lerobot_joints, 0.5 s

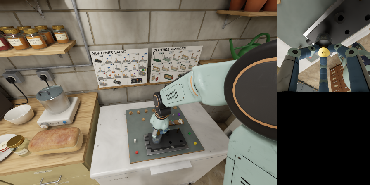R joints -6 10 123 -1 40 167, 373 43 144, 0 0 -100, -94 -35 0, 23, tips 0 -20 146, 17 10 146, -17 9 146. Torso joints 291. Base. Camera 56 197 704, 77 -12 -63, -15 -99 0
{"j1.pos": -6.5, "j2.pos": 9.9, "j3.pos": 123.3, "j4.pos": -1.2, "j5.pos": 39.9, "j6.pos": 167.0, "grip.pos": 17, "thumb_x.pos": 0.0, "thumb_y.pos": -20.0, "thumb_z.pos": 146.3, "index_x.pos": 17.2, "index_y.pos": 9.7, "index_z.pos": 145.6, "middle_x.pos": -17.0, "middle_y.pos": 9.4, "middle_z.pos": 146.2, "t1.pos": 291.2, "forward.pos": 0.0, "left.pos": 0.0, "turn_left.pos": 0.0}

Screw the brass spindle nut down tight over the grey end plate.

{"j1.pos": -6.5, "j2.pos": 9.9, "j3.pos": 123.2, "j4.pos": -1.1, "j5.pos": 40.1, "j6.pos": 122.7, "grip.pos": 27, "thumb_x.pos": 0.0, "thumb_y.pos": -28.1, "thumb_z.pos": 146.6, "index_x.pos": 23.6, "index_y.pos": 14.1, "index_z.pos": 146.9, "middle_x.pos": -24.2, "middle_y.pos": 14.2, "middle_z.pos": 146.7, "t1.pos": 291.2, "forward.pos": -0.1, "left.pos": 0.0, "turn_left.pos": 0.0}
